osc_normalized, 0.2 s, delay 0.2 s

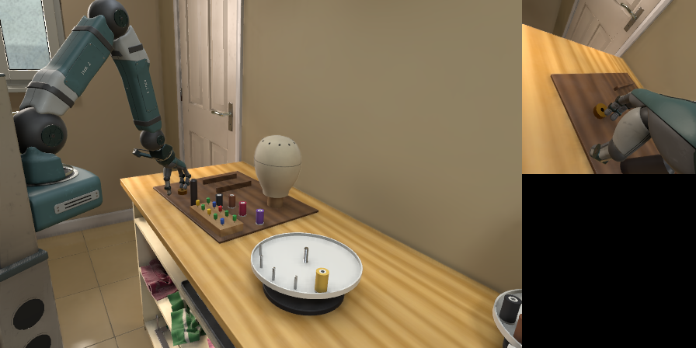R 514 -7 847, 0 0 -100, 100 -4 0, 59, tips 15 10 124, 24 84 125, 6 84 125. Camera -417 -800 1308, 85 42 -32, 45 -89 3

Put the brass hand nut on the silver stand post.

[0.094, 0.030, 0.067, 0.005, 0.000, 0.017, -0.19, 0.000, 0.010, -0.003, 0.000, -0.010, 0.000, 0.000, -0.007, 0.000]
